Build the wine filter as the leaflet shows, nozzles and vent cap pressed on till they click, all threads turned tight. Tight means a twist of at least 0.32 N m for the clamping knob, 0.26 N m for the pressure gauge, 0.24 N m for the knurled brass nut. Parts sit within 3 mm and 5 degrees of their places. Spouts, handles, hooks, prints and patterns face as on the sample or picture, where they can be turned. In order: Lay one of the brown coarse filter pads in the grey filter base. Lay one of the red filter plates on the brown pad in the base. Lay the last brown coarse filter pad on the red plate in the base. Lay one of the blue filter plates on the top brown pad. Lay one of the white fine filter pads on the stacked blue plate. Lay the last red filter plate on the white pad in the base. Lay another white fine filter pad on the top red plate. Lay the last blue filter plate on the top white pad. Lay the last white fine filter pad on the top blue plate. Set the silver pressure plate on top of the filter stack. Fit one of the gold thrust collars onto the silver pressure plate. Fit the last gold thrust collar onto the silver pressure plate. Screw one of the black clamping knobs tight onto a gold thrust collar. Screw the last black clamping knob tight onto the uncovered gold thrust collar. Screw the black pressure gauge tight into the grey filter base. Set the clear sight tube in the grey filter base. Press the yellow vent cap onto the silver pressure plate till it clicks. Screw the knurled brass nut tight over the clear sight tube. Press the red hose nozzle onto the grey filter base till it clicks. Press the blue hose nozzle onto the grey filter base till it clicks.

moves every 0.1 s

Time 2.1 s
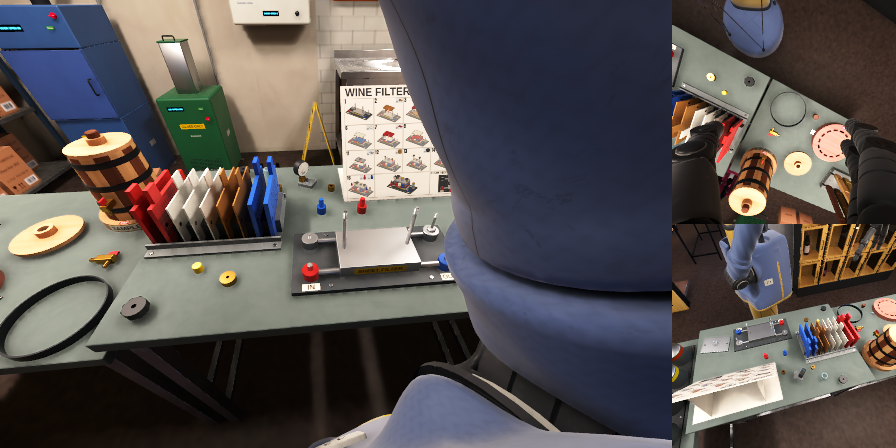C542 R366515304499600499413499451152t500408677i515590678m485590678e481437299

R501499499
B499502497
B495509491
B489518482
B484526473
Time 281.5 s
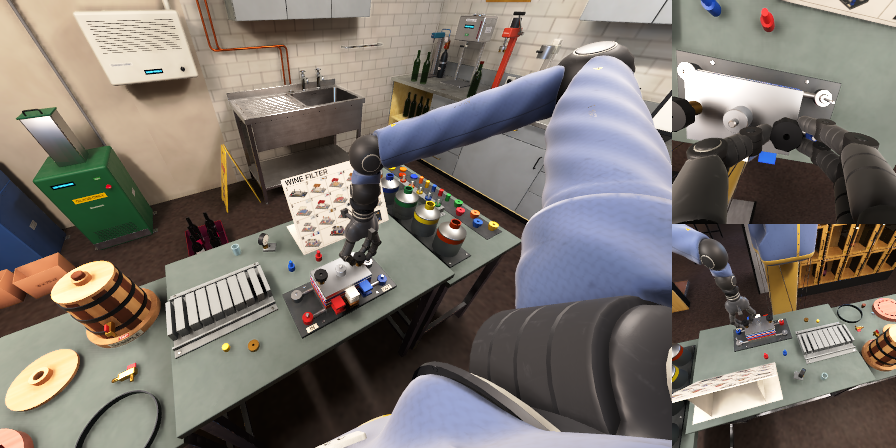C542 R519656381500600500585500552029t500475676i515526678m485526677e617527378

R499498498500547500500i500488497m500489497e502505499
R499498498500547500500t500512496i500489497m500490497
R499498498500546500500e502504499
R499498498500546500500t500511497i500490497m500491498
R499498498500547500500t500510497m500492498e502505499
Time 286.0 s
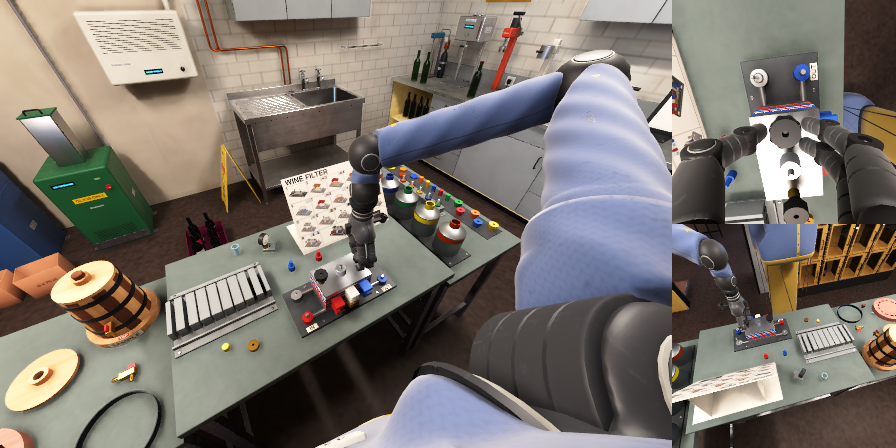C542 R518656382500600500541500409043t500466677i515532678m485532678e618530378

R499499498500454500500e501498499
R499499498500454500500
R499498498501453500500e501499499
R500498498501453500500
R500498497500454500500e503498498
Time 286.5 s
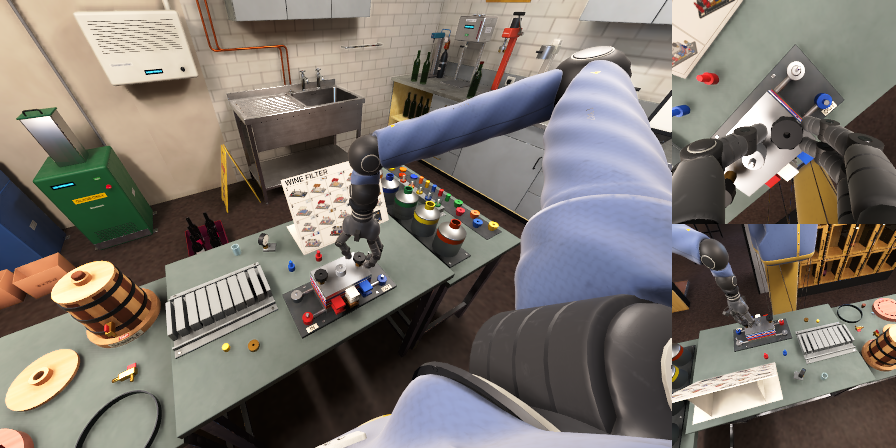C542 R518656381500600500597500475043t500466677i515532678m485532678e617529378

R500499497500454500500
R499498498500454500500
R500498498500454500500e503499498
R500499498500454500500
R501499498500453500500t500501500i500499500m500499500e503499498
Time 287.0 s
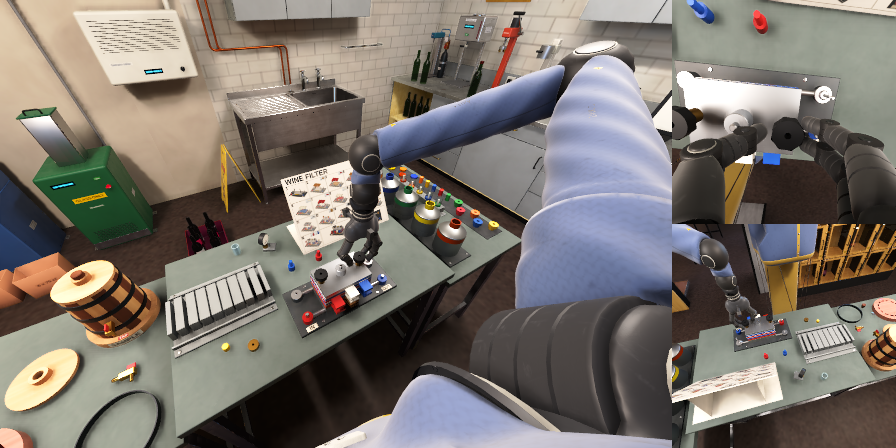C542 R518655381500600500580500560043t500466677i515532678m485532678e617527378

R501498499500453500500t500505499i500497499m500496499
R500498499500455500500t500504500i500497500m500497500
R500499499500468500500t500505500i500495500m500495500
R500499499501486500500
Rt500504499i500497499m500497499
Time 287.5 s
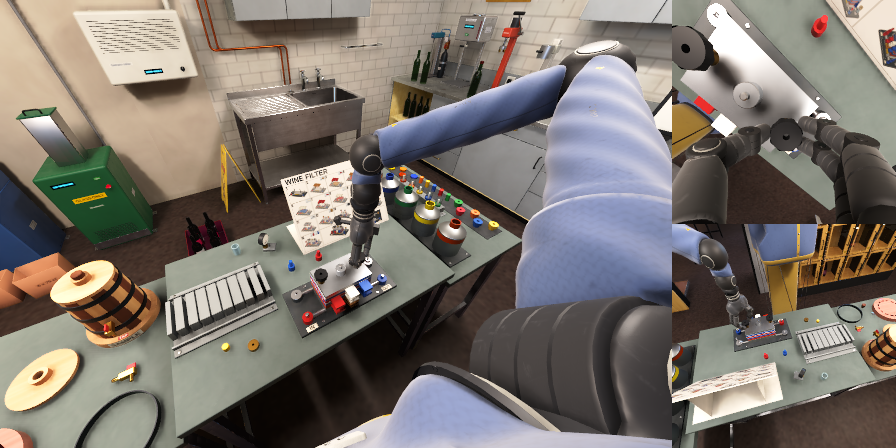C542 R519655381500600500535500594033t500472677i515527678m485527678e617527378

R499498498500500500500t500511496i500493497m500492497
Rt500510496
Rt500509497i500492498
Rt500511496i500491497m500491497
Rt500512496i500490497m500490497
R499498498500506500500
R499497498500524500500t500513496i500488497m500488497
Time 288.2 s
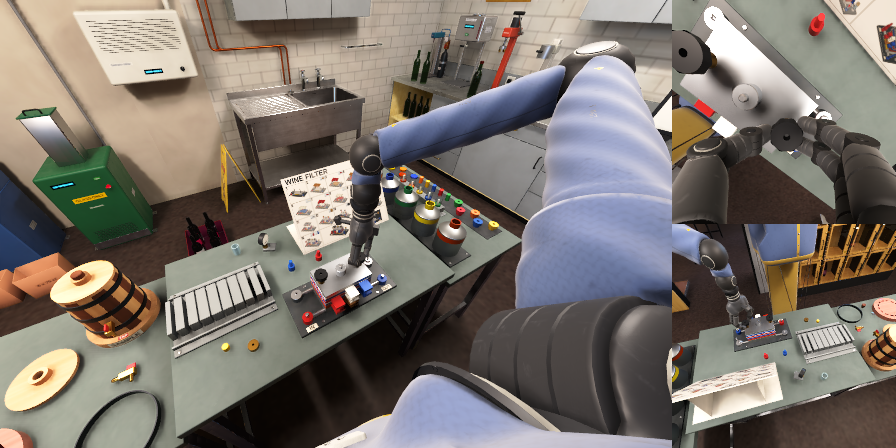C542 R519655381500600500543500590029t500475675i515526677m485526677e617527378

R499497498500540500500t500515495i500487497m500487497
R499498498500546500500
R498498498500547500500t500513496i500488497m500488497e502504500
R499498498500547500500t500511496i500490497m500489497
R499498498500547500500t500510497i500491498m500490497e503504499
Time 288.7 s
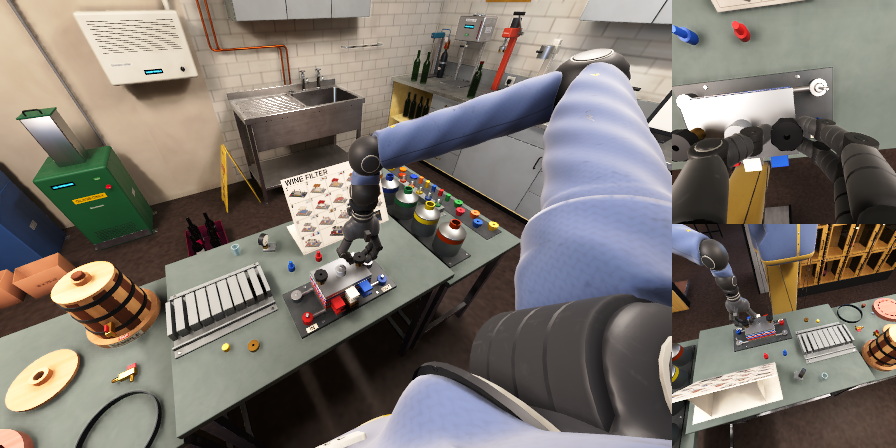C542 R518656381500600500597500524029t500475676i515526678m485526678e617529378

R499498498500547500500t500507498i500493498m500492498
R499498499500547500500i500494498m500493498e503504499
R499498499500545500500t500506498m500494498
R500499498500488500500t500506498i500494498
Ri500492498m500496499
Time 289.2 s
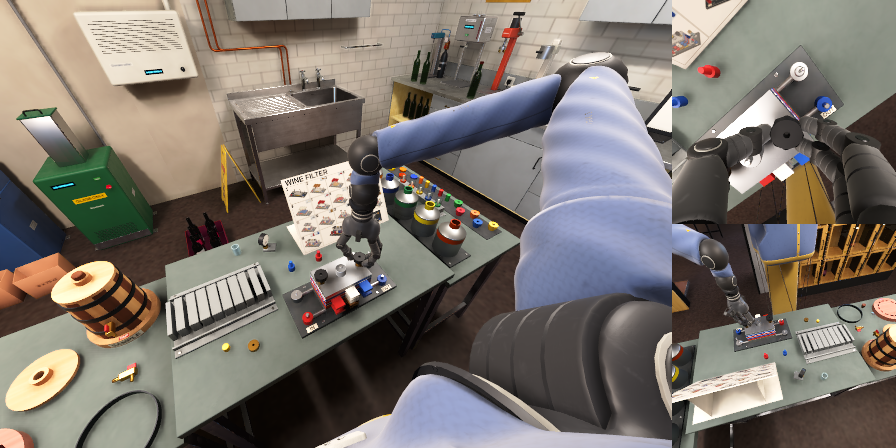C542 R518656381500600500598500482030t500474676i515528678m485524677e618531379

R500499499
hold
hold
R499498500t500510497i500489497m500495499
R499498501501502500500t500518493i500482495m500488497
R499498501501511501500t500525489i500477492m500483494e504500497
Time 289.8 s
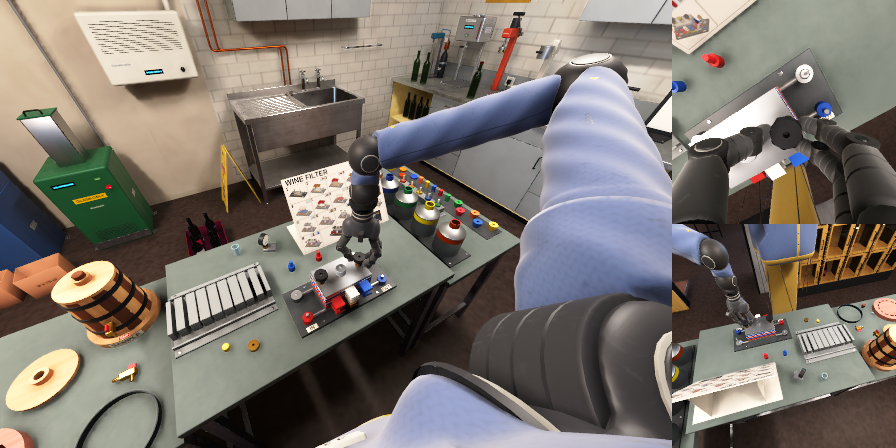C542 R518656381500600500599500486028t500475676i515527678m485524677e618531379

R498498501500519501500
R499498501500523500500t500523491i500479493m500484495
R499498501500524500500t500522491
R499498501501518500500m500485495
R499498500501512500500
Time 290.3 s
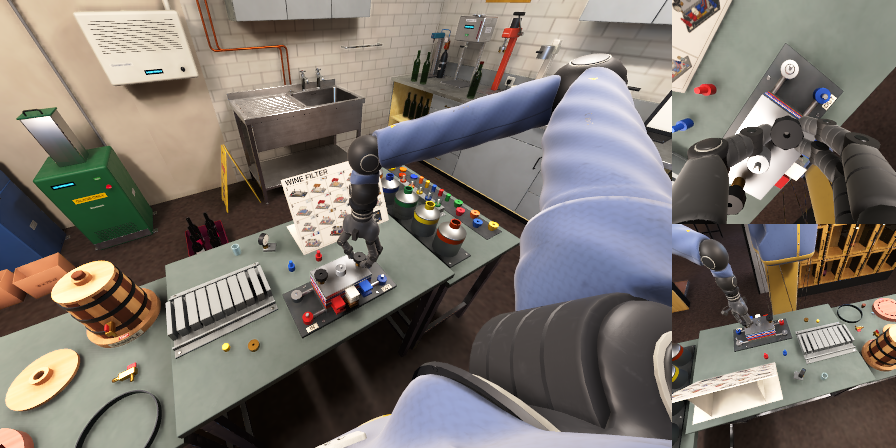C542 R518656382501600500588500452028t500475676i515527678m485524677e618531379

R499498500500510501500
R499498500500509501500
R500498500501509500500e504498498
R499498500501510500500
R499498500500510500500
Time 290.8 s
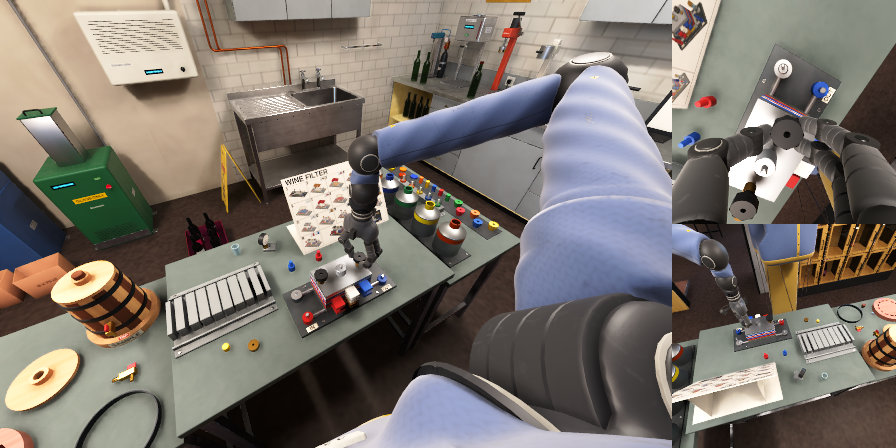C542 R518656382500600500579500439027t500476676i515528678m485523677e618531379

R500498500500509500500
R500498501501509500500
R500498501501510501500
R500498500500510501500
R500498500500510500500t500521492m500486496
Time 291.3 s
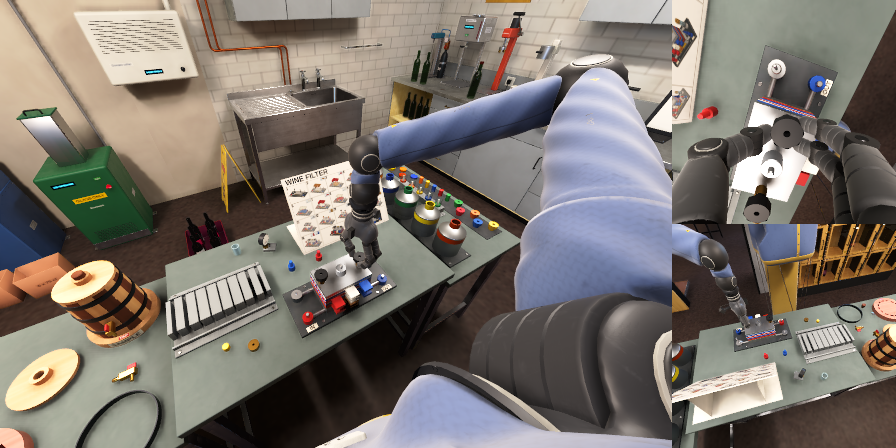C542 R518656382500600500569500428027t500475676i515528678m485523677e618532379

R500498501500510500500
R500498500501509500500
R500498500501509500500t500520492i500479493m500486495
R500498499500510500500i500480493m500486495
R500498499500510500500t500519492i500481493
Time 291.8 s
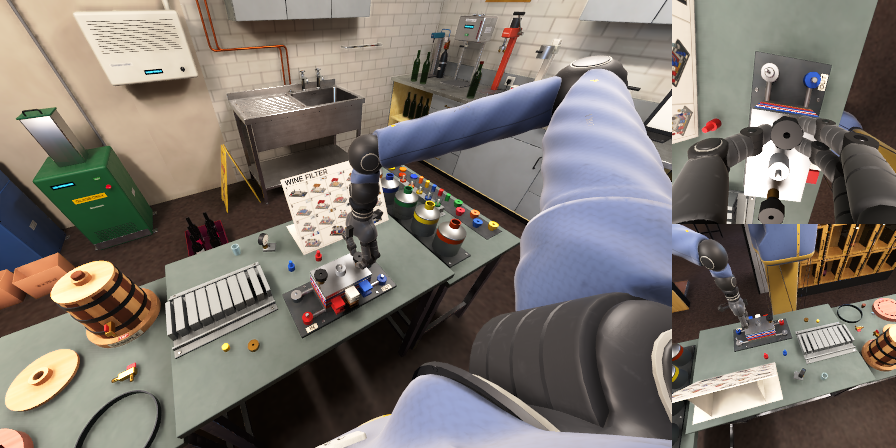C542 R518656382500600500556500417028t500475676i515526678m485525678e618532378

R499498499500510500500i500482494e502500499
R499498499500515500500
R499498499501521500500
R498498498501518500500t500520492i500482494m500482494
R498498498500513500500
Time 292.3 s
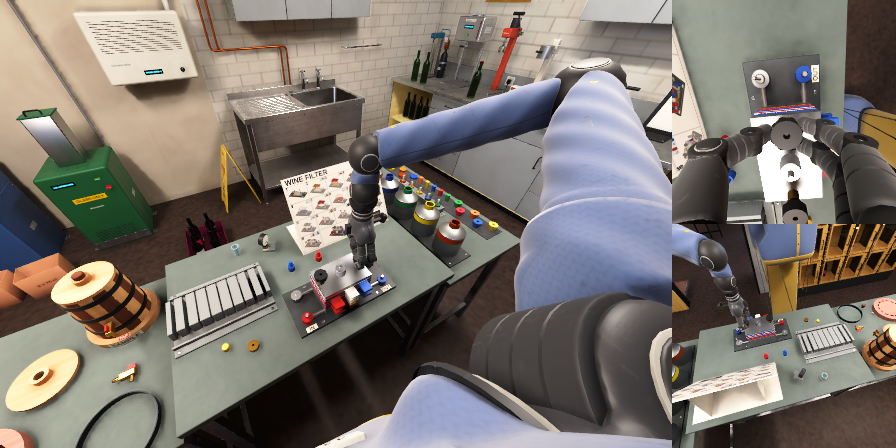C542 R518656382500600500532500405028t500475676i515526678m485526678e618533378

R500498499500495500500
hold
hold
hold
hold
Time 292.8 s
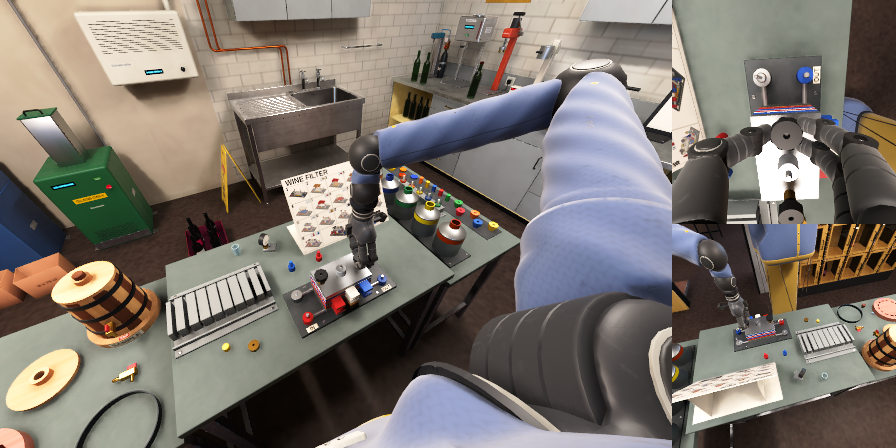C542 R519656382500600500538500408028t500475676i515526678m485525678e619533378

R499499498500508500500t500519493i500483494m500484495
R498499497500514500500t500521492i500481494m500482494
R498499497500510501500
hold
Rm500483494
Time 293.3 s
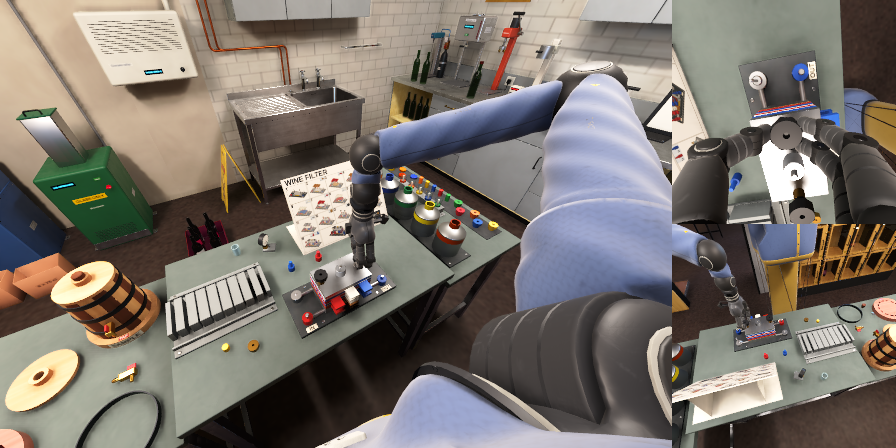C542 R518656382500600500527500404028t500475676i515526678m485525678e619534378

hold
R499498498500500500500
hold
hold
hold
R500499498500500500500
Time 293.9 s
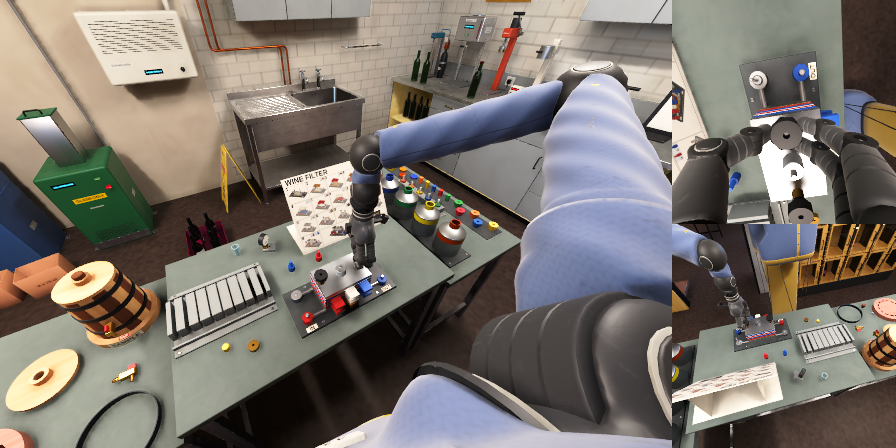C542 R519656382500600500528500404028t500475676i515526678m485525678e619534378

hold
hold
hold
R500499499500500500500
hold
hold
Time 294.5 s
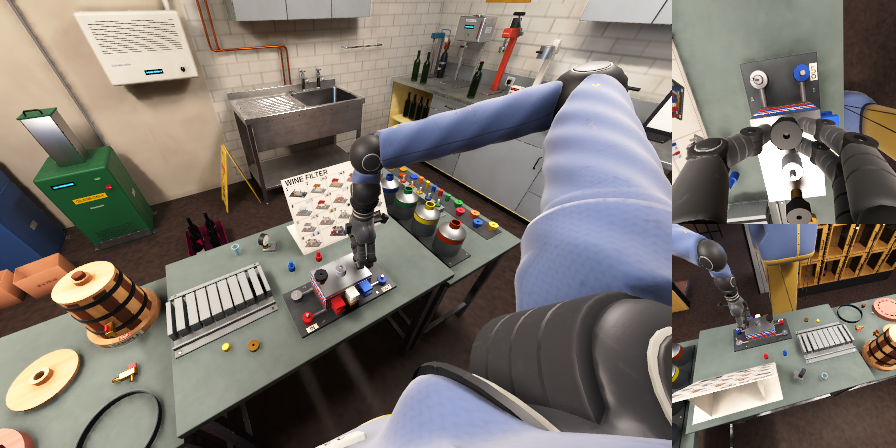C542 R519656382500600500530500405028t500475676i515526678m485525678e620534378

hold
hold
R499498498500502500500t500511496i500490497m500491497
R499498497501503500500t500501500i500499500m500499500
Rt500499500i500501500m500501500
R499498497500499500500t500498500i500503500m500503500
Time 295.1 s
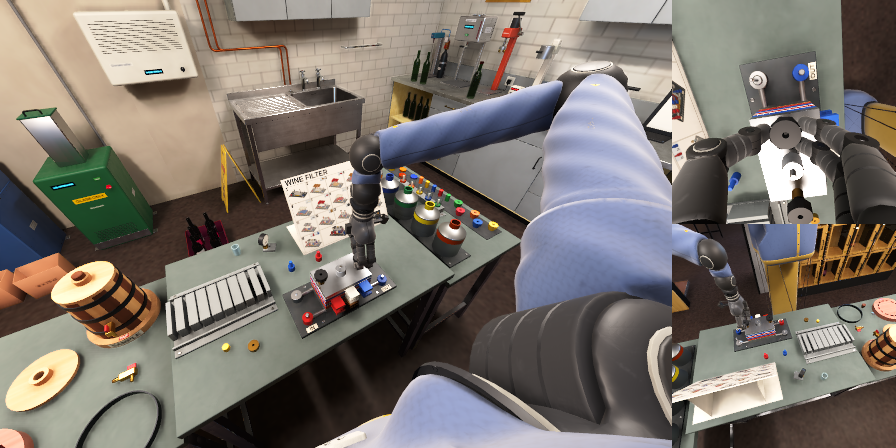C542 R519656382500600501528501404032t500472676i515528678m485526678e619534378

R499499498500497500500t500498500i500503500m500504500
R499498499500497500500t500494500i500507500m500507500
R499497499500497500500t500492500m500506500
R499494498500498500500t500494500i500504500m500505500
R499485498
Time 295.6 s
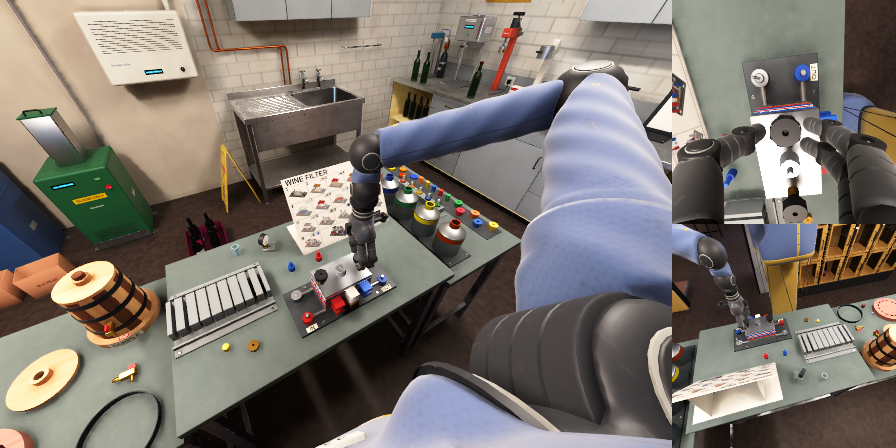C542 R519654382500600500533500406047t500464676i515534678m485534678e619534378

R496478500500499500500t500504500i500496500m500496500
R485479506500495500500i500495500
R472485511500492499500t500505500i500495500m500495500e474487513
R461492516500489499500t500505500i500495500m500495500e462486518
R454496520500487500500t500503500i500498500m500498500e457490519
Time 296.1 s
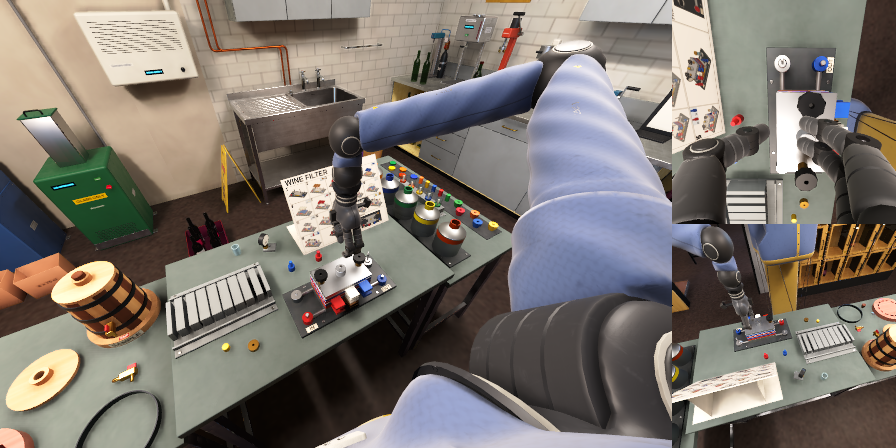C542 R505646388500600500546500411035t500471676i515528678m485528678e608527383

R453500521501487500500t500512497i500491498m500491498e457493518
R454502520501486500500t500503499i500497499m500497499
R454505519501486501500t500510497i500491498m500492498
R453506520501487501500t500495502i500503501m500503501
R454508520500487501500t500495502e454501512
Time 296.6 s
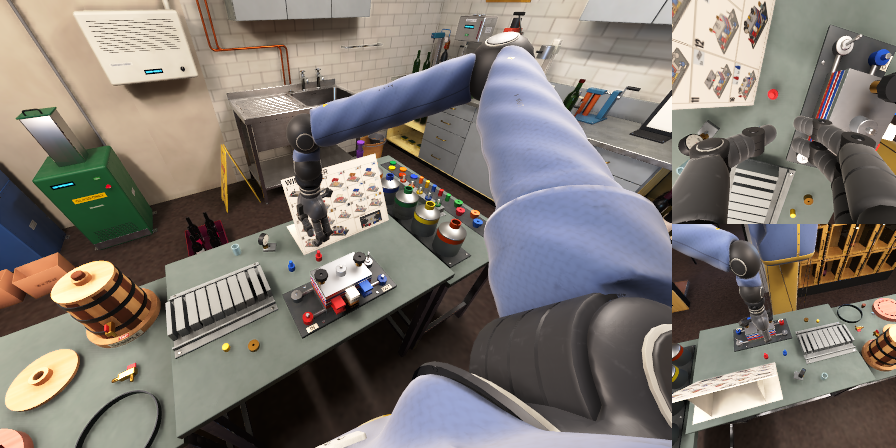C542 R479649400500600500568499426024t500477675i515523677m485523677e581525392

R454508520500486501500
R454508520501486501500
R454509520501487500500
R454508520501487500500
R454509520501486501500e453505503
